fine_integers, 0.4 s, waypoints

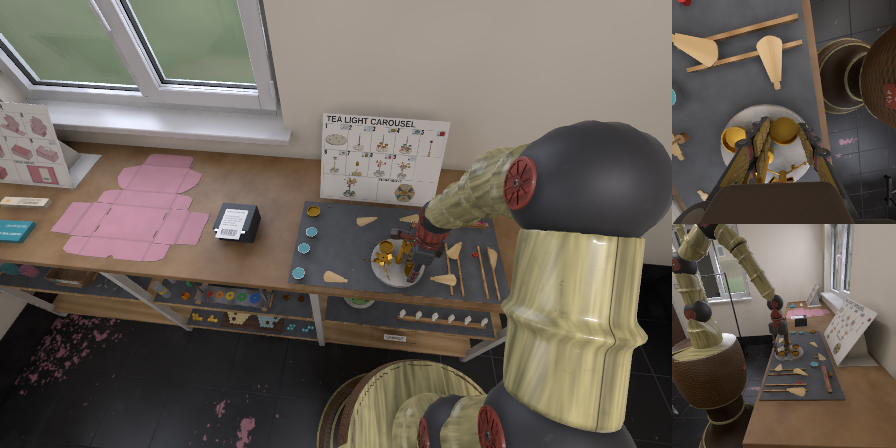R 450 -32 49, 1 0 -100, -97 26 -1, 44. Base. Camera 48 193 865, 57 1 -82, 2 -100 0
44963,-3208,4901,-19101,24886,-64,4393,0,0,0

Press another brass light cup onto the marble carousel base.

44963,-3254,4852,-19095,24884,-76,5893,4,3,0
